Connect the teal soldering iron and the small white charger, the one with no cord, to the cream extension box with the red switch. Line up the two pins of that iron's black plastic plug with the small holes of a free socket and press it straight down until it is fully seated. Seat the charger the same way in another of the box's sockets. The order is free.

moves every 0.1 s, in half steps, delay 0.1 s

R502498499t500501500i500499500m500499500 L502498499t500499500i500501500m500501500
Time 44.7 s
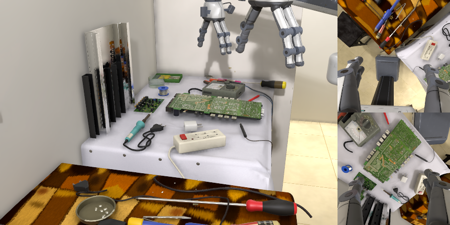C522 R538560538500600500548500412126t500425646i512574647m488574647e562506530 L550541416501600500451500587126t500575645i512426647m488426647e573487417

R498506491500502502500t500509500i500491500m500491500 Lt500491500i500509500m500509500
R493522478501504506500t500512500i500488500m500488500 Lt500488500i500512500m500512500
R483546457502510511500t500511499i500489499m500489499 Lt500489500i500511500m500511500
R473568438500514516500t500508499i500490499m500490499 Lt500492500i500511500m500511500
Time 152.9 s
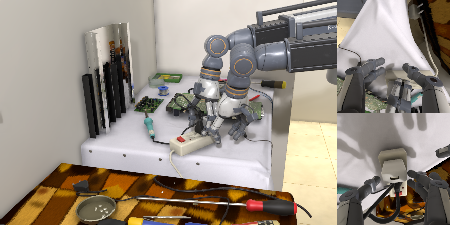C522 R523610484478596484553498415058t500462646i512537646m488537647e562547494 L541612466491596525414506449038t500528645i512473646m488473646e571549446

R540478524
R536468523
R528458521
R521452515
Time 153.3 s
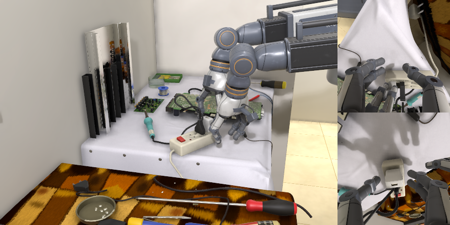C522 R530603489478596484553498415058t500462646i512537646m488537647e569542498 L541612466491596525414506449038t500528645i512473646m488473646e571549446

R513452513t500504500i500496500m500496500
R499464529496502499500t500512500i500488500m500488500
R486480550493508496500t500512500i500488500m500488500
R474498566482520490500t500512500i500488500m500487500
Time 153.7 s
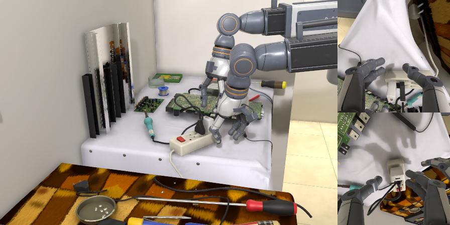C522 R531596494479596483552496414044t500469646i512531647m488530647e570537501 L541612466491596525414506449038t500528645i512473646m488473646e571549446

R465512572471534485500t500513500i500488500m500487500
R456522566464544479500t500504499i500498499m500497499
R451524550460548478500t500515495i500488497m500488496
R447522533458550478500t500503500i500495500m500496500
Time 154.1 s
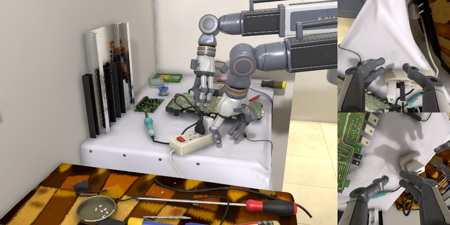C522 R521600509484592463521466408018t500483644i512519646m488518646e556542524 L541612466491596525414506449038t500528645i512473646m488473646e571549446

R444520520456550477500t500501501i500497501
R439518506456550477500t500502500i500498500m500498500
R437516496458550478500t500516493i500488495m500488495
R434512484458548478500t500499501i500500501m500500501
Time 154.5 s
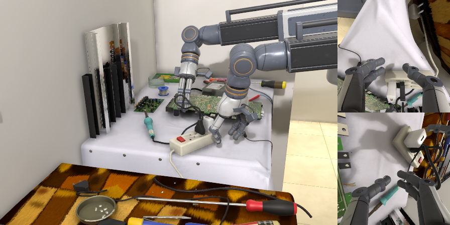C522 R508605511481578441479438424004t500490643i512512645m488511645e543552538 L541612466491596525414506449038t500528645i512473646m488473646e571549446

R432514476462546479500i500503502m500504502
R427516469471536485500
R433520462479522491500t500496501
R454520469491512496500
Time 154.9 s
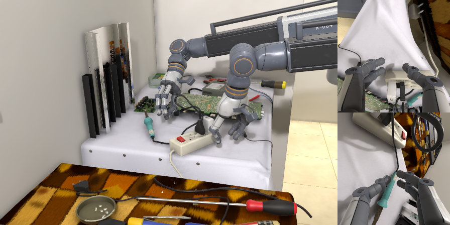C522 R494608505474567431455428447012t500485645i512514647m488514647e535560539 L541612466491596525414506449038t500528645i512473646m488473646e571549446

R476516478498504500500
R493506488
R501500496
hold
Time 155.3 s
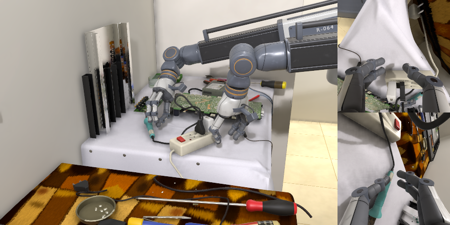C522 R488611501472566430452427451013t500484645i512515647m488515647e529565536 L541612466491596525414506449038t500528645i512473646m488473646e571549446

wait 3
R502496499
hold
hold
R501508496 L508482494
R501518494 L516464485
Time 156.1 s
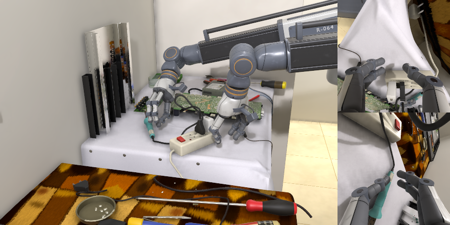C522 R489612501472566430453427451013t500484645i512515647m488515647e529565536 L541612466491596525414506449038t500528645i512473646m488473646e571549446

R499520494 L526442475
R497516497 L534424467
R493508496 L535420465
R489500495 L533426467
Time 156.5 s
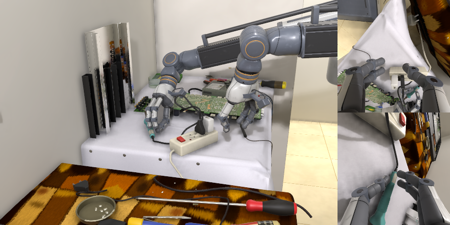C522 R488616500472566430453427451013t500484645i512515647m488515647e529569536 L547599460491596525414506449038t500528645i512473646m488473646e576539442

R486496497 L524444475
R486496497 L516464485
R486496497 L508482494
R486496497 L505492497
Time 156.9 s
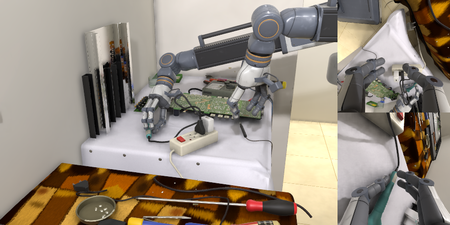C522 R484616500472566430453427451013t500484645i512515647m488515647e525570535 L551588456491596525414506449038t500528645i512473646m488473646e581529437

R488496497
R490496498
hold
R500496498
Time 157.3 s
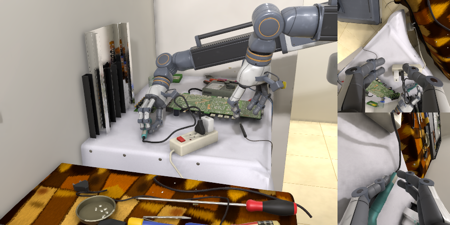C522 R482616499472566430453427451013t500484645i512515647m488515647e523570535 L551588456491596525414506449038t500528645i512473646m488473646e581529437

R508492500
R514486503
R517470508
R516452512
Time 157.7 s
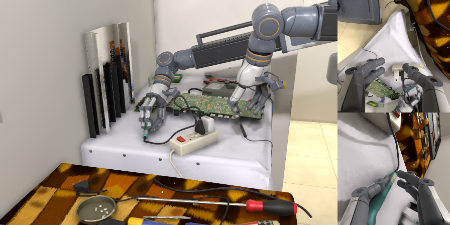C522 R484613500472566430453427451013t500484645i512515647m488515647e525567535 L551588456491596525414506449038t500528645i512473646m488473646e581529437

R512440519
R504434526t500496500i500504500m500504500
R499434531t500487500i500513500m500513500
R496434536
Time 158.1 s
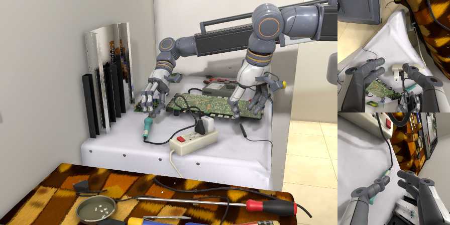C522 R485600505472566430453427451022t500479645i512519647m488519647e526556540 L551588456491596525414506449038t500528645i512473646m488473646e581529437

R495438538i500509500
R495446538
R495460530
R498474518
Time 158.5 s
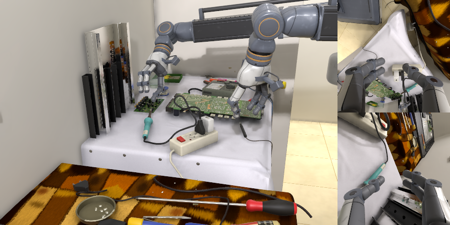C522 R483590513472566430453427451039t500471645i512528647m488527647e524548545 L551588456491596525414506449038t500528645i512473646m488473646e581529437

R500486508
hold
hold
hold
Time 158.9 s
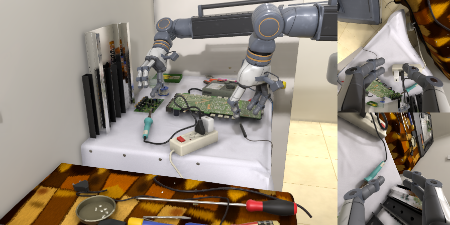C522 R483588515472566430453427451039t500471645i512528647m488528647e524546548 L551588456491596525414506449038t500528645i512473646m488473646e581529437

hold
hold
hold
hold
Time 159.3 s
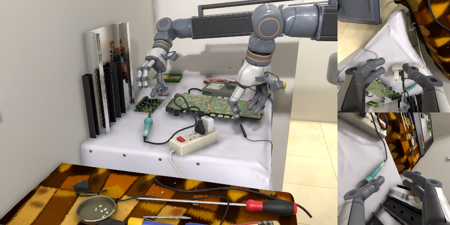C522 R483588514472566430453427451039t500471645i512528647m488528647e524546548 L551588456491596525414506449038t500528645i512473646m488473646e581529437

hold
hold
hold
hold
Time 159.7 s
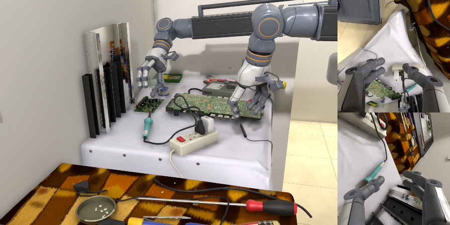C522 R483588514472566430453427451039t500471645i512528647m488528647e524546548 L551588456491596525414506449038t500528645i512473646m488473646e581529437

done
